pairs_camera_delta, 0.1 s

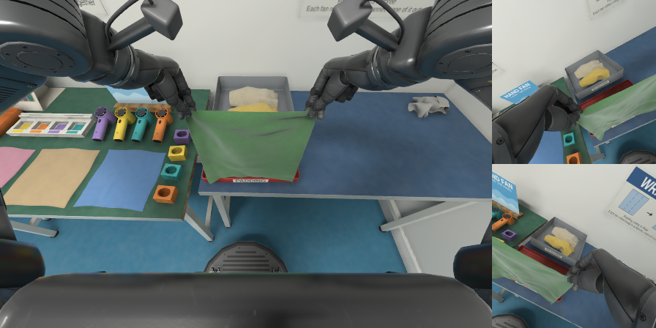R 140 -106 357, -21 53 82, 0 -84 54, 0, tips 18 50 124, 24 56 127, 5 35 117, -10 42 56, -22 42 51. L -123 -107 357, 21 53 82, -1 84 -54, 0, tips 17 -49 122, 26 -53 126, 5 -36 118, -10 -43 56, -22 -42 51. Base. Head 0 55. Camera 1373, 0 -54 -84

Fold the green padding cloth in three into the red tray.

R: position x=-1 y=-5 z=+3 grip=+1 thumb thumb_x=+3 thumb_y=+37 thumb_z=-22 index index_x=-6 index_y=-25 index_z=-12 middle middle_x=+0 middle_y=-2 middle_z=-1 ring ring_x=+0 ring_y=+0 ring_z=+0 little little_x=+0 little_y=+0 little_z=+0 | L: position x=+0 y=-5 z=+3 rotation rx=+0.0 ry=-0.1 rz=+0.0 thumb thumb_x=+4 thumb_y=-31 thumb_z=-19 index index_x=-8 index_y=+23 index_z=-11 middle middle_x=-1 middle_y=+5 middle_z=-3 ring ring_x=+0 ring_y=+0 ring_z=+0 little little_x=+1 little_y=+0 little_z=+0 | base forward=+0 left=+0 turn_left=+0.0 | head pan=+0.0 tilt=-0.2
